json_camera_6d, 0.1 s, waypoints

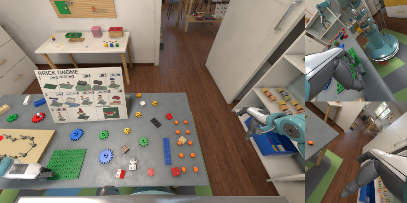R 401 105 538, 0 62 78, 15 -78 61, 96, tips 15 -12 123, 21 106 124, 4 106 125. L -471 325 530, 0 62 79, -100 7 -5, 23, tips 16 -20 107, 17 -73 108, 6 -44 66. Base. Head 0 52. Camera 632, 0 -62 -78
{"right": {"position": [0.401, 0.105, 0.538], "rotation": [-0.989, -0.113, 0.091, 0.145, -0.776, 0.614], "gripper": 0.096, "thumb": [0.015, -0.012, 0.123], "index": [0.021, 0.106, 0.124], "middle": [0.004, 0.106, 0.125]}, "left": {"position": [-0.471, 0.325, 0.530], "rotation": [0.081, 0.784, -0.615, -0.997, 0.066, -0.047], "gripper": 0.023, "thumb": [0.016, -0.020, 0.107], "index": [0.017, -0.073, 0.108], "middle": [0.006, -0.044, 0.066]}, "base": [0.000, 0.000, 0.000], "head": [0.000, 0.901]}

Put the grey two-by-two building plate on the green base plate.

{"right": {"position": [0.401, 0.105, 0.538], "rotation": [-0.989, -0.113, 0.091, 0.145, -0.776, 0.614], "gripper": 0.096, "thumb": [0.015, -0.012, 0.123], "index": [0.021, 0.106, 0.124], "middle": [0.004, 0.106, 0.125]}, "left": {"position": [-0.471, 0.323, 0.526], "rotation": [0.081, 0.784, -0.615, -0.997, 0.061, -0.053], "gripper": 0.012, "thumb": [0.017, -0.027, 0.106], "index": [0.017, -0.063, 0.108], "middle": [0.006, -0.044, 0.074]}, "base": [0.000, 0.000, 0.000], "head": [-0.006, 0.903]}
